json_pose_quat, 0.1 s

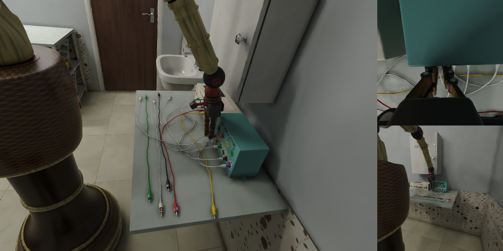R 688 -264 61, 13 -4 -99, -32 -95 0, 11. Base. Camera 207 -769 604, 46 66 -60, 86 -50 11
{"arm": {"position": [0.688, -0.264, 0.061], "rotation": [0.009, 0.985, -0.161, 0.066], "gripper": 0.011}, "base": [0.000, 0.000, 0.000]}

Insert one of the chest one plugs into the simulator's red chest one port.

{"arm": {"position": [0.697, -0.268, 0.067], "rotation": [0.013, 0.984, -0.160, 0.077], "gripper": 0.000}}
